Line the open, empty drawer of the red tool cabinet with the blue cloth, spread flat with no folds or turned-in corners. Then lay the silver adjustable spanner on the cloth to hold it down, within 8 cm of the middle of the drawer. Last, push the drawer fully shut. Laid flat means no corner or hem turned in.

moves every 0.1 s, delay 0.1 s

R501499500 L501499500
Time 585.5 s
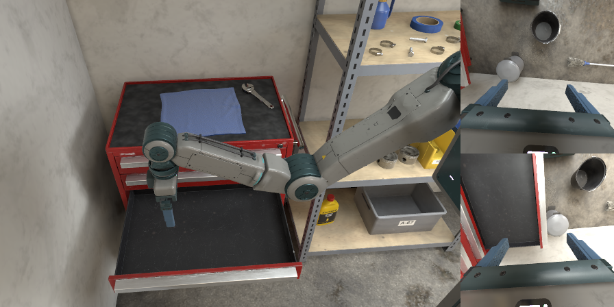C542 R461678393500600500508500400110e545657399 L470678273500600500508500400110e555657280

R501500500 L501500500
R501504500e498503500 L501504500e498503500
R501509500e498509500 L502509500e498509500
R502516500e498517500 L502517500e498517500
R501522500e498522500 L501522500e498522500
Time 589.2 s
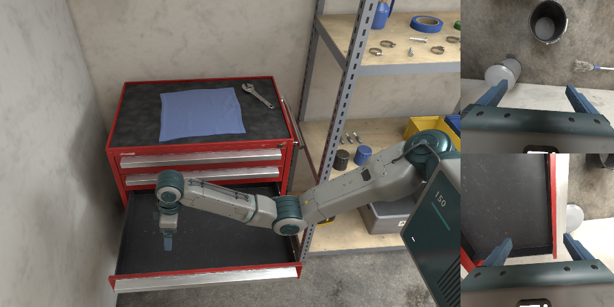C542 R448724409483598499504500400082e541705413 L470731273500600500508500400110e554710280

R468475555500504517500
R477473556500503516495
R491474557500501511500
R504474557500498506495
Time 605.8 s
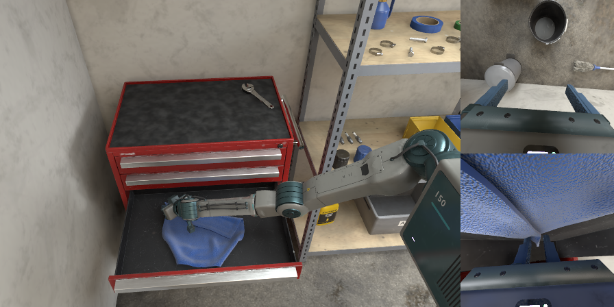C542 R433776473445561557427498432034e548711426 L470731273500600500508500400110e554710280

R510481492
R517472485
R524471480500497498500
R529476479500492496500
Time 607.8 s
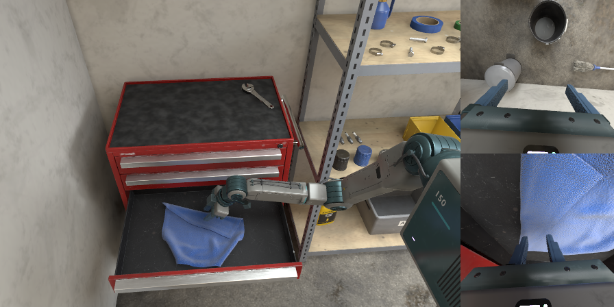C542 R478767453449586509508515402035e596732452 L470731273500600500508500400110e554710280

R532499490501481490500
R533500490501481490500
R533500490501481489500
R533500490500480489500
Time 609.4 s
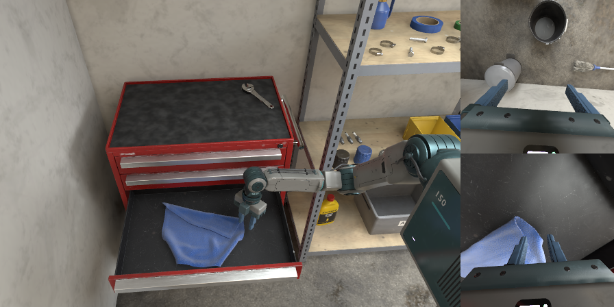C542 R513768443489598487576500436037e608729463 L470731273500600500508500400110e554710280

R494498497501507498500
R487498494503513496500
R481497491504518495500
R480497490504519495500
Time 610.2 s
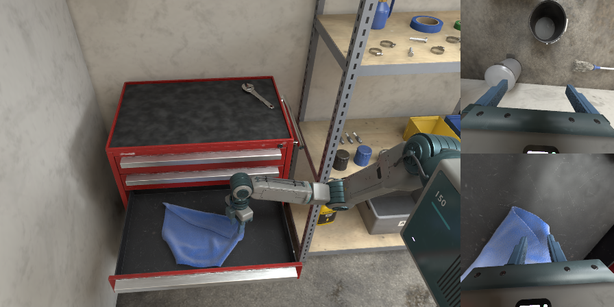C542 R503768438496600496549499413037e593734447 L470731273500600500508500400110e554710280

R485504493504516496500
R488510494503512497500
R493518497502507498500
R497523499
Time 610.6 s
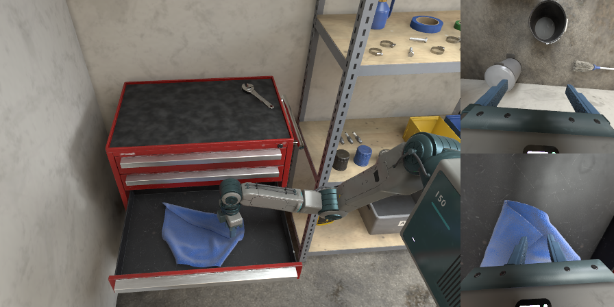C542 R498771436500600500535500406037e587734440 L470731273500600500508500400110e554710280

R500521499
R501514500
R501506500
R502502500500500500489
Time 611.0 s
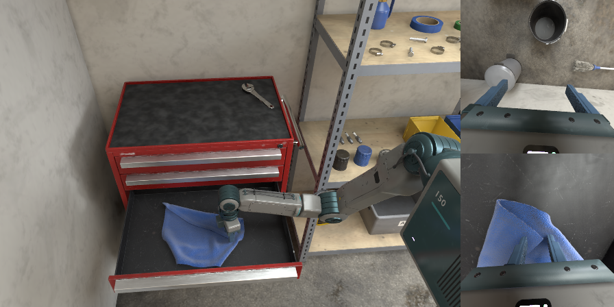C542 R497777436500600500534500406037e587735438 L470731273500600500508500400110e554710280

R501500499
R500498499500500500490
R500498499
R501498500
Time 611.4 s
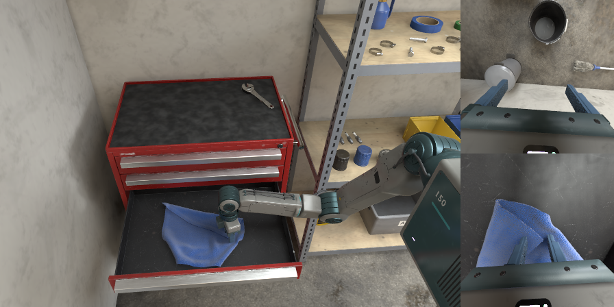C542 R497777436500600500534500406026e587735438 L470731273500600500508500400110e554710280

R501499500500500500490
R500499500500500500490
R501499500500500500490
R502498500500500501490
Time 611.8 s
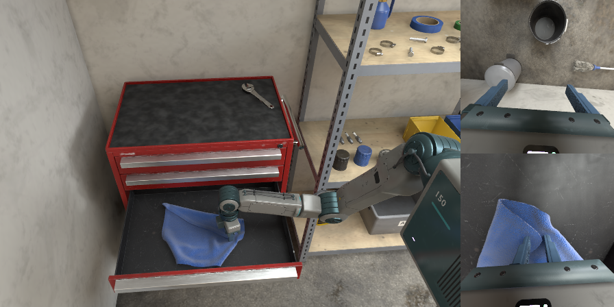C542 R497777436500600500534500406016e587735438 L470731273500600500508500400110e554710280

R503498500500500501492
R502498500500500500492
R501499500500500500492
R500499500500500500495
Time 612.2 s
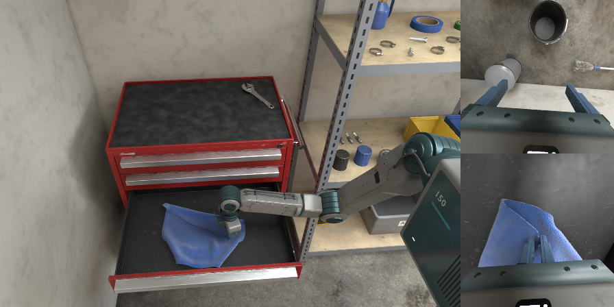C542 R498777436500600500534500406007e588735439 L471731273500600500508500400110e554710280

R501499499
hold
hold
hold
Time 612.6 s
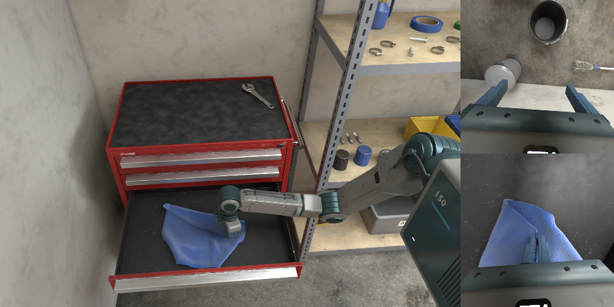C542 R498777436500600500534500406004e588735438 L470731273500600500508500400110e554710280

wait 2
R503484509506499503500
R505471518513498507500
R507467526518497510500
R509475528520496511500
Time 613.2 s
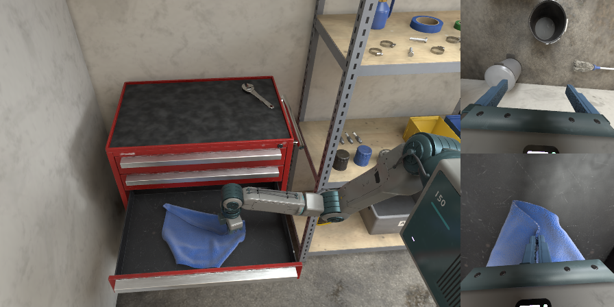C542 R499771441494599511535513407004e591736441 L470731273500600500508500400110e554710280

R509484530520496511500
R510490531521496510500
R510493531521497510500
R510495531521497511500
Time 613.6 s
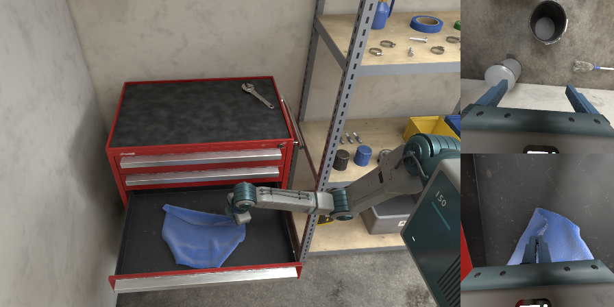C542 R502767452481592534536539415004e600738443 L470731273500600500508500400110e554710280

R511499533520496511500
R512504536520496511500
R513511539520496511500
R513516540520496511500
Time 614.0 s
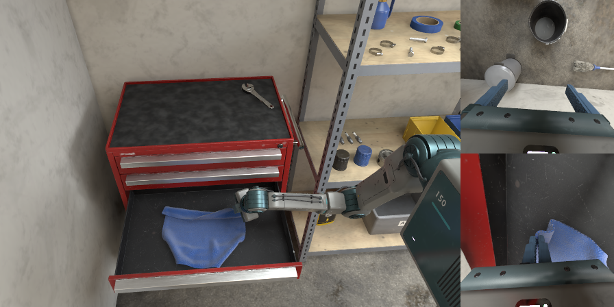C542 R506768464468578553533562429004e612739447 L471731273500600500508500400110e554710280

R512518538516497508500
R511517535511498505500
R510515532
R510513529
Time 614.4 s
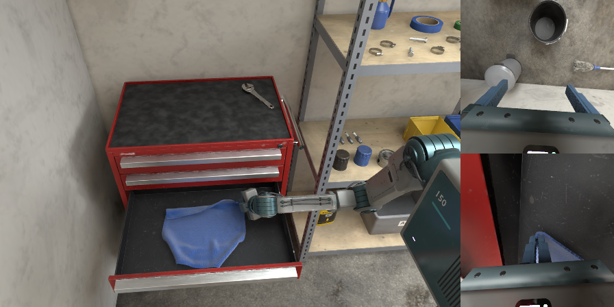C542 R509774476461567563530574440004e621737452 L471731273500600500508500400110e554710280

R508508520
hold
hold
R501499500
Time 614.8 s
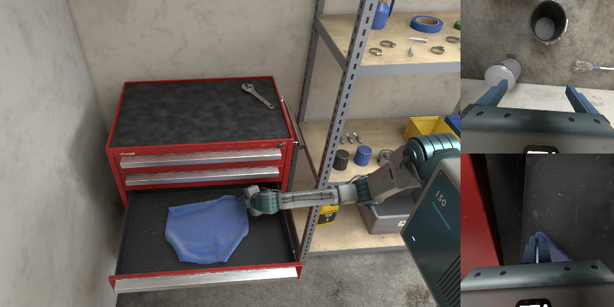C542 R511777482461567563530574440004e623735456 L471731273500600500508500400110e554710280

hold
hold
R501498500500500501513
R501496500500500501530
R501495500
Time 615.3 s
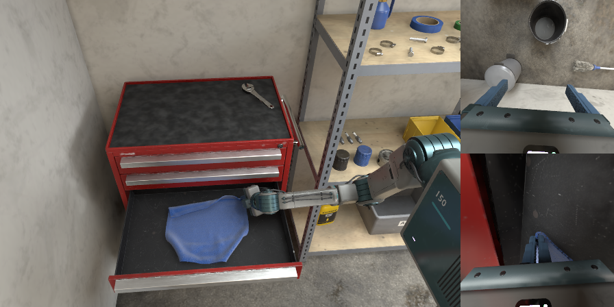C542 R511776482460566563529575440004e623735456 L470731273500600500508500400110e554710280

R500495499
R500494499
R502493497
R507486491
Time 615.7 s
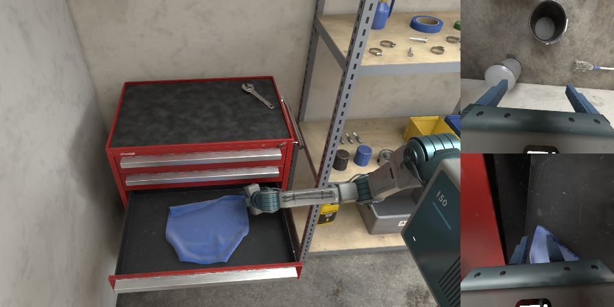C542 R511774481460566564529575440033e623734457 L471731273500600500508500400110e554710280

R511474482499500499500
R510471472496497498500
R506477466493495497503
R498488464489491495500
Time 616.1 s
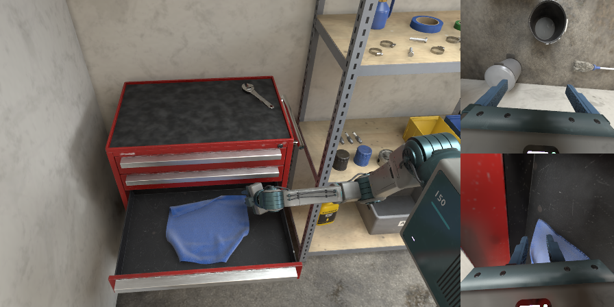C542 R514766474460569560532572438034e625734457 L471731273500600500508500400110e554710280

R492496463487489493505
R488500464485488493500
R488502464485488493507
R488502464484488493500
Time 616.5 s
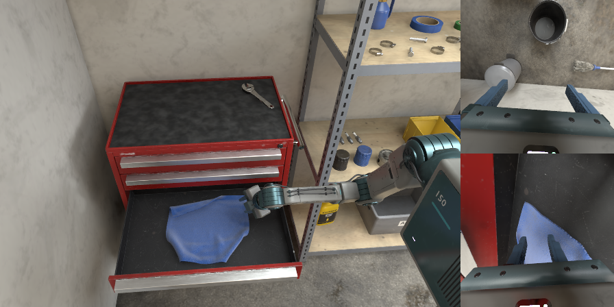C542 R510766461459581542546558433041e621735456 L470731273500600500508500400110e554710280

R488501464484488493500
R488501464484488493500
R488501464484487493504
R489501464484487492500
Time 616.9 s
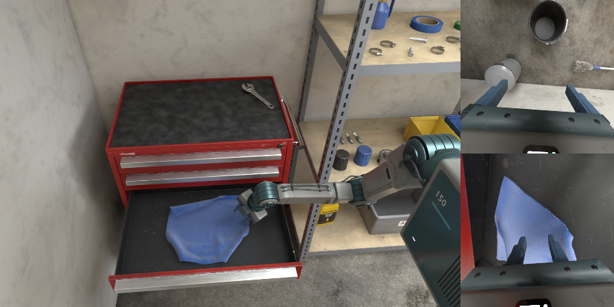C542 R506767449462590520560541431045e615735454 L470731273500600500508500400110e554710280

R490501464484488492500
R489500464484488493500
R490500464484488493503
R490499464484487493500
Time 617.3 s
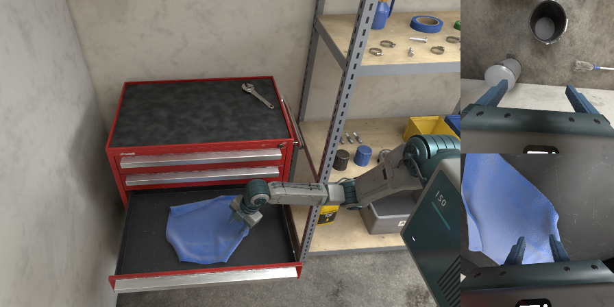C542 R502768437469595498573522435048e607735451 L470731273500600500508500400110e554710280

R490499464484487493500
R490499463485488493500
R491498466486489493500
R494498475490492495500
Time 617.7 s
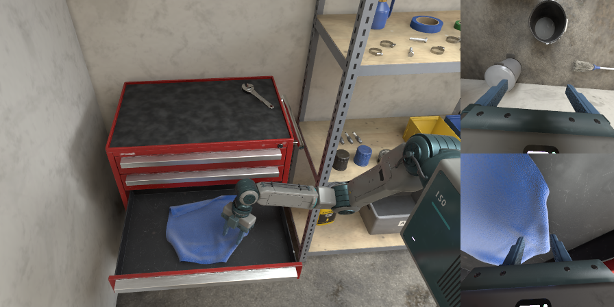C542 R498768425479595477583504444048e598736446 L470731273500600500508500400110e554710280

R497498488494496498503
hold
hold
R501498500500500500500
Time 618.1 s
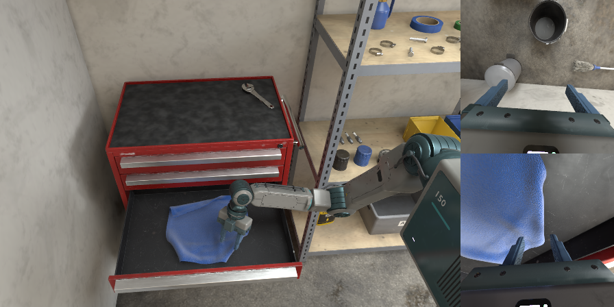C542 R497768422482594471585500447050e596736445 L470731273500600500508500400110e554710280

hold
hold
hold
hold
R505507502500499500500
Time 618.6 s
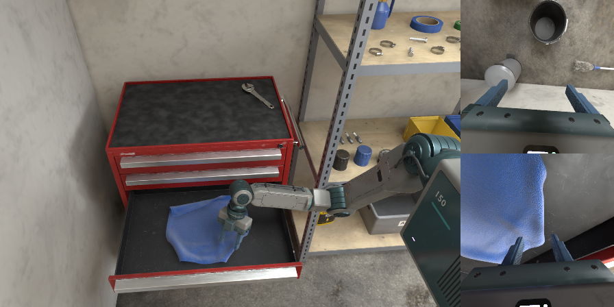C542 R497768422482594471585500447051e596736445 L470731273500600500508500400110e554710280

R509516504500498500500
R512523506
R511523506500498500500
R508518505
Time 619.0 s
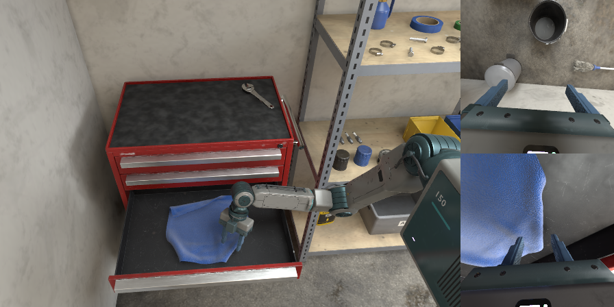C542 R500774423483594470586500448051e599736446 L470731273500600500508500400110e554710280

R504511502
R502505501
R502502501500500501487
R502501500
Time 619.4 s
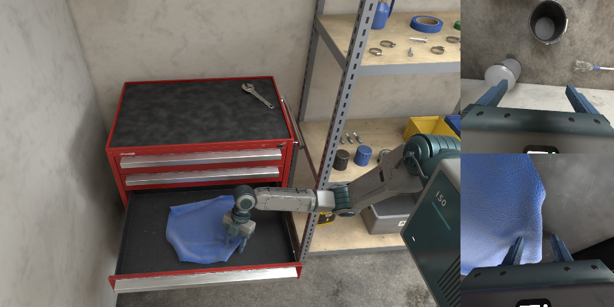C542 R501778424483594470586500449051e601737446 L471731273500600500508500400110e554710280

R501501499500500500475
R501501500
R502501500500500499484
R502500500
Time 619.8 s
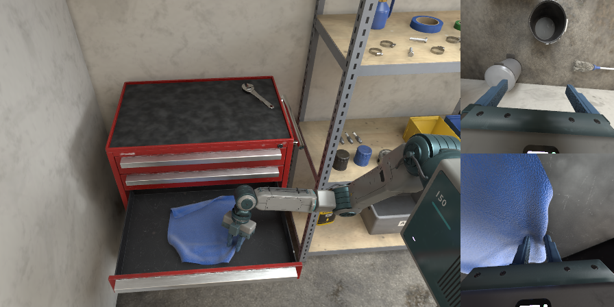C542 R501778424482594470586501449016e601737446 L471731273500600500508500400110e554710280

R501500499500500499493
R501501499500500499493
R502501500
hold
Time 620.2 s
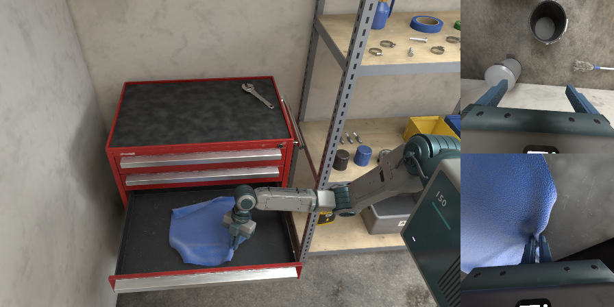C542 R501778424482594470586500449006e601737446 L471731273500600500508500400110e554710280

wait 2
R502481500499500497500
R501461500497500494500
R500444500496500492500
R500439499495500491500
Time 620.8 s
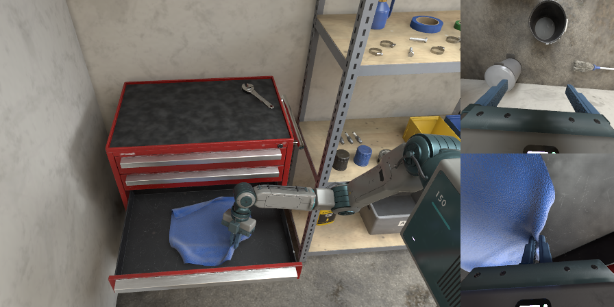C542 R501770424486594469586496449006e597734449 L470731273500600500508500400110e554710280

R499443500495500491500
R496452502495500492500
R486477508
R476503513
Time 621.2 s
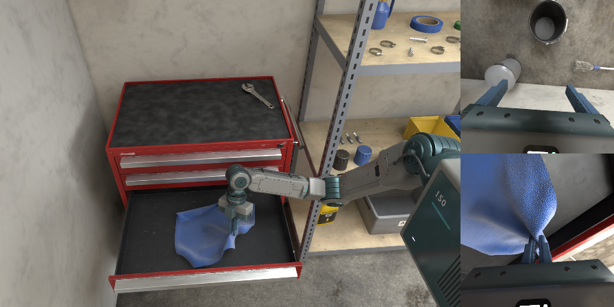C542 R500752425495593463585485450006e588729453 L470731273500600500508500400110e554710280

R468524518499500499500
R464534520
R463536522501500502500
R462536522503500504500
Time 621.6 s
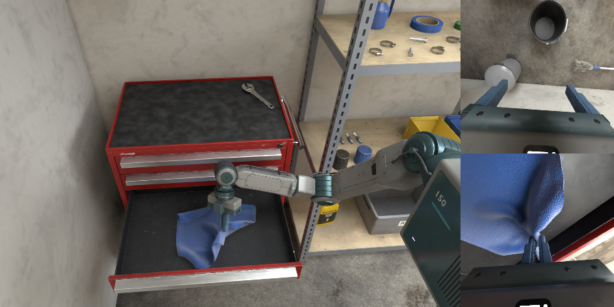C542 R489760431497592462585482450006e579726449 L470731273500600500508500400110e554710280

R462534523504500506500
R464531521505500507500
R475521515
R487510508
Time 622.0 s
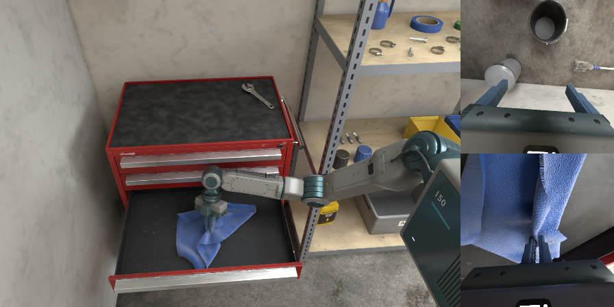C542 R476772439492593465586489450006e570723446 L470731273500600500508500400110e554710280

hold
hold
hold
hold
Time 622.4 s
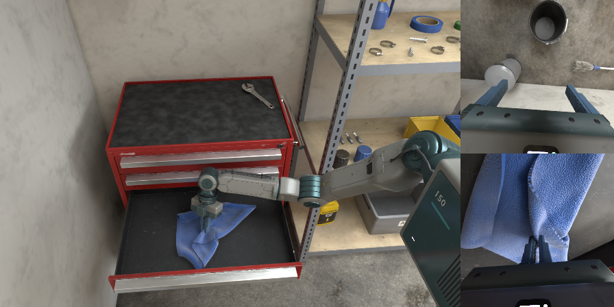C542 R475774440490594466586491450006e570723445 L471731273500600500508500400110e554710280

R500497499500500501514
R500496499500500501534
R501495500
R501494500
R501494500
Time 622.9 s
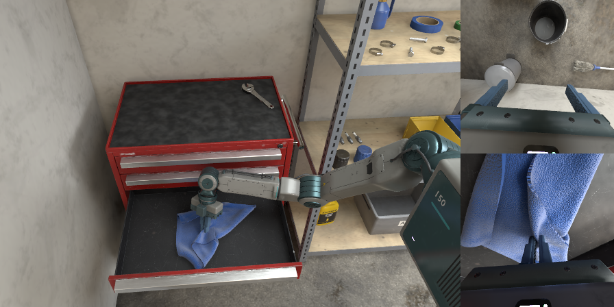C542 R474773440490594466586491450010e570723446 L470731273500600500508500400110e554710280

R502492498501500500500
R507487491504502499500
R514481482509504499500
R522479472514505498500
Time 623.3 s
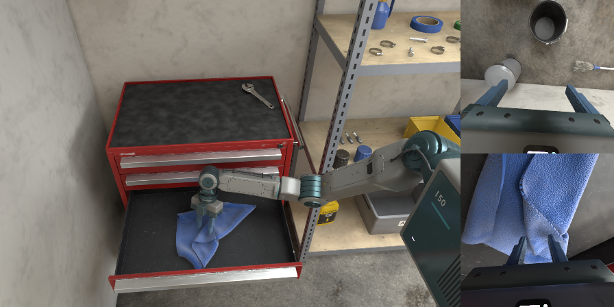C542 R475770439490594469585492448040e572724445 L470731273500600500508500400110e554710280

R525480468516506498500
R519486476512505499500
R510492487
hold
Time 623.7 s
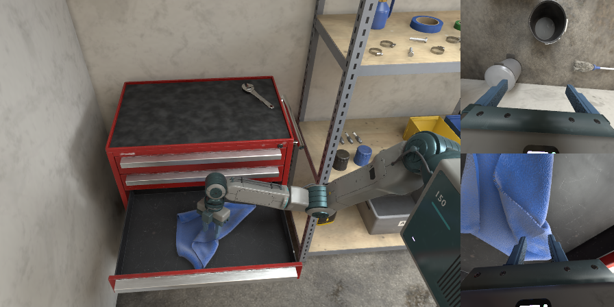C542 R482764429489598485582500442040e577730438 L471731273500600500508500400110e554710280

hold
hold
hold
hold
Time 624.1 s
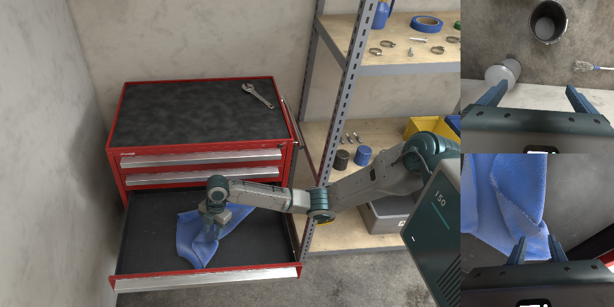C542 R482764429490598485582500442040e577730438 L470731273500600500508500400110e554710280

hold
R501498500
hold
R501498499
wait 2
R502507500
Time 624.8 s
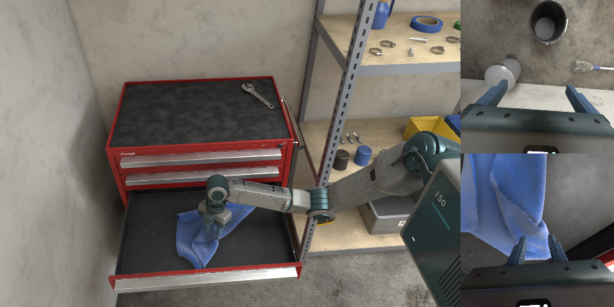C542 R482764429490598485582500442040e577730438 L470731273500600500508500400110e554710280

R502515501500500500496
R502522502
R502522502
R502518501
